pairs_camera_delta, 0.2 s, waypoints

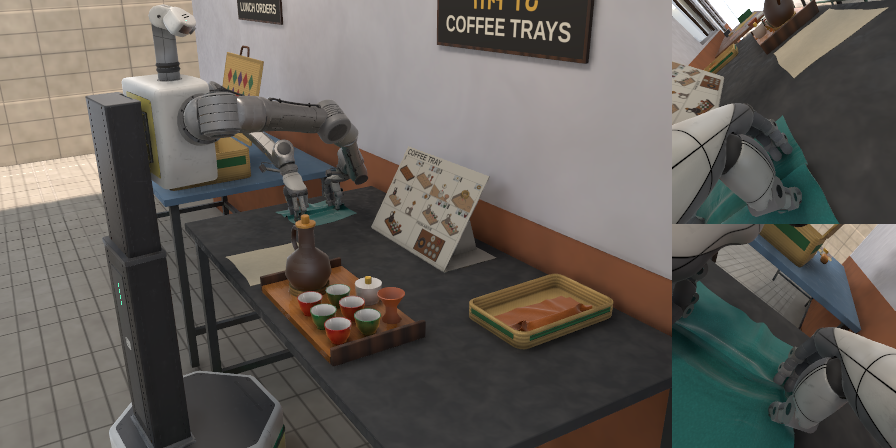R -6 -70 2452, 5 93 36, -47 -29 83, 22, tips 15 31 134, 25 69 135, 7 69 135, -11 43 71. L -146 -33 2372, 4 93 36, -47 -30 83, 44, tips 14 -21 134, 26 -80 136, 7 -81 135, -11 -44 72. Base. Camera 828, -4 -93 -36

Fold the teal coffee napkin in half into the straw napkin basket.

R: position x=+0 y=+1 z=+1 rotation rx=+0.0 ry=+0.0 rz=-0.1 grip=-14 thumb thumb_x=+1 thumb_y=+7 thumb_z=+0 index index_x=+0 index_y=-8 index_z=+0 middle middle_x=+0 middle_y=-8 middle_z=+0 ring ring_x=+0 ring_y=+0 ring_z=+0 | L: position x=-1 y=+2 z=+1 rotation rx=+0.1 ry=-0.1 rz=+0.2 grip=+1 thumb thumb_x=+0 thumb_y=-1 thumb_z=+0 index index_x=+0 index_y=-1 index_z=+0 middle middle_x=+0 middle_y=+1 middle_z=+0 ring ring_x=+0 ring_y=+0 ring_z=+0 | base forward=+0 left=+0 turn_left=+0.0
